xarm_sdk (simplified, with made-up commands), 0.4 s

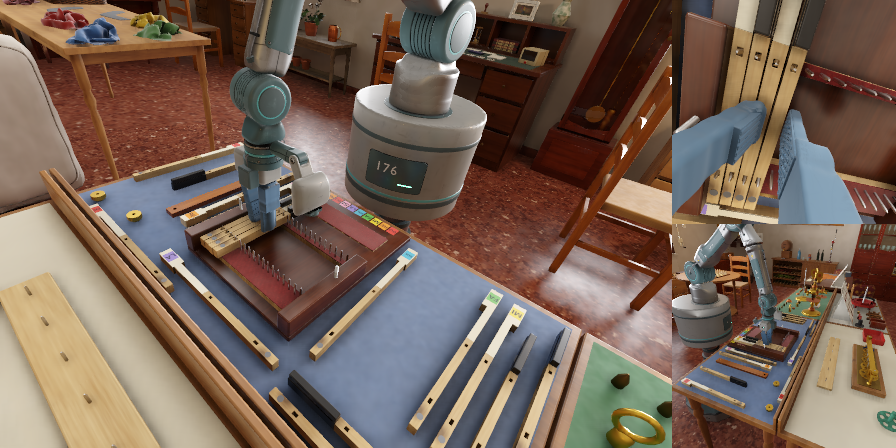R 459 -182 774, 2 3 -100, 32 95 3, 18. Base. Camera 920 119 1196, -76 -25 -60, -39 92 10
arm.set_servo_cartesian([459.4, -182.5, 774.0, 178.2, 0.3, 161.4])
arm.set_gripper_position(170)
base.move(0.0, 0.0, 0.0)

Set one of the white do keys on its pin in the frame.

arm.set_servo_cartesian([450.2, -201.4, 820.9, 178.4, 0.4, 161.4])
base.move(0.1, 0.0, 0.0)
